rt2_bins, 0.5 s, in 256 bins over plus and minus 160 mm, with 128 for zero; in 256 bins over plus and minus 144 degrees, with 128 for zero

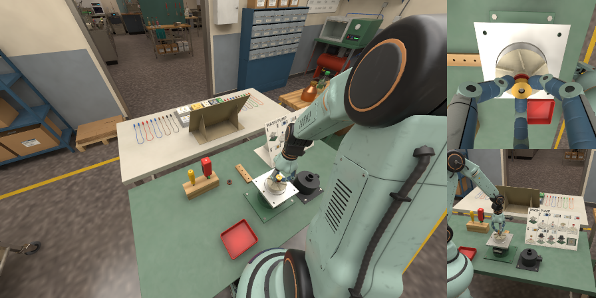R 326 -172 215, 0 0 -100, -95 30 0, 22, tips 0 -19 146, 16 10 146, -17 9 146. Base. Camera 46 185 790, 66 -22 -72, -31 -95 0

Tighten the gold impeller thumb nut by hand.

0 128 128 128 128 128 167 198 128 122 129 132 130 128 124 131 128 128 128 128
